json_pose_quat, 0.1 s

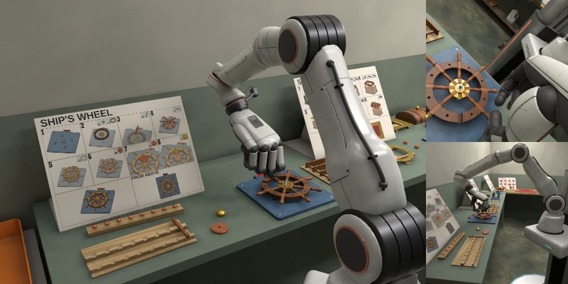R 383 -383 79, 1 0 -100, -92 39 -1, 1, tips 25 50 155, 26 84 157, 9 61 105, -14 57 93, -30 55 85. Base. Camera 81 583 603, 39 -84 -38, -91 -42 -1
{"arm": {"position": [0.383, -0.383, 0.079], "rotation": [0.004, -0.553, 0.833, -0.004], "gripper": 0.001, "thumb": [0.025, 0.050, 0.155], "index": [0.026, 0.084, 0.157], "middle": [0.009, 0.061, 0.105], "ring": [-0.014, 0.057, 0.093], "little": [-0.030, 0.055, 0.085]}, "base": [0.000, 0.000, 0.000]}

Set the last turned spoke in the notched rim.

{"arm": {"position": [0.405, -0.369, 0.096], "rotation": [-0.002, -0.701, 0.713, -0.003], "thumb": [0.025, 0.050, 0.154], "index": [0.026, 0.083, 0.157], "middle": [0.009, 0.062, 0.106], "ring": [-0.014, 0.058, 0.093], "little": [-0.031, 0.056, 0.084]}}
